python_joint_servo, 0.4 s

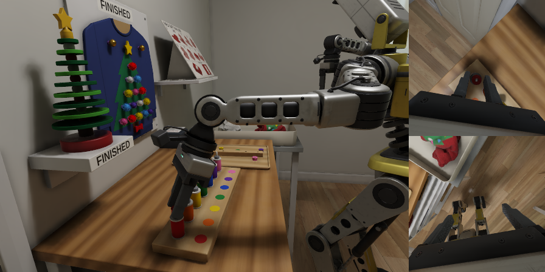R joints 115 48 -87 126 -63 97 -99, 306 -151 245, 0 0 -100, 0 -100 0, 110. L joints 105 122 -98 70 -109 68 -156, 105 808 91, 12 40 -91, 96 -29 0, 32. Torso joints 382. Base. Camera -279 989 356, 80 -54 -27, -58 -82 -5
right.servo_j([2.014, 0.833, -1.517, 2.207, -1.101, 1.694, -1.730])
right.gripper.move(0.110)
left.servo_j([1.828, 2.121, -1.719, 1.215, -1.894, 1.193, -2.728])
left.gripper.move(0.032)
torso.move(0.382)
base.move(0.000, 0.000, 0.000)

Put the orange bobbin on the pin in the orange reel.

left.servo_j([1.804, 2.118, -1.668, 1.221, -1.890, 1.225, -2.732])
